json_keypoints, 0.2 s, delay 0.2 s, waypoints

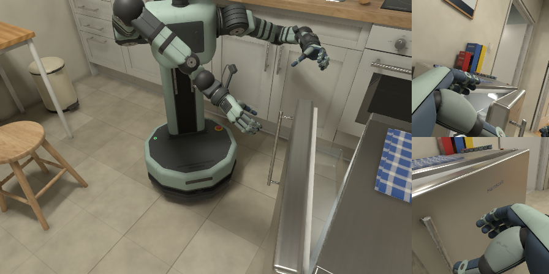R 558 142 787, 15 82 -55, 98 -18 0, 58, tips 13 4 105, 18 75 106, 3 75 105, -10 75 102. L 424 359 882, 56 -80 -22, -80 -46 -40, 81, tips 13 10 103, 18 -89 104, 3 -89 105, -11 -90 102. Camera 1231 -146 1337, -75 15 -65, 21 98 -3
{"right": {"points": [539.9, 43.3, 853.0, 519.6, 149.1, 787.3, 596.2, 135.1, 787.4], "thumb": [12.5, 4.3, 104.6], "index": [17.6, 74.8, 105.6], "middle": [3.4, 74.8, 105.3], "ring": [-10.5, 75.3, 102.2]}, "left": {"points": [356.5, 454.0, 908.3, 384.2, 335.6, 862.0, 464.3, 381.5, 901.8], "thumb": [12.6, 10.3, 103.3], "index": [17.8, -89.0, 104.3], "middle": [3.3, -89.5, 105.3], "ring": [-10.6, -90.1, 102.1]}}

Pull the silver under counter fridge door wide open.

{"right": {"points": [542.9, 67.3, 843.0, 522.8, 173.1, 777.3, 599.5, 159.0, 777.4], "thumb": [12.7, 4.5, 104.6], "index": [17.6, 75.1, 105.5], "middle": [3.4, 74.0, 105.3], "ring": [-10.5, 75.7, 102.3]}, "left": {"points": [356.5, 452.9, 908.4, 384.2, 334.6, 862.0, 464.4, 380.4, 901.9]}}
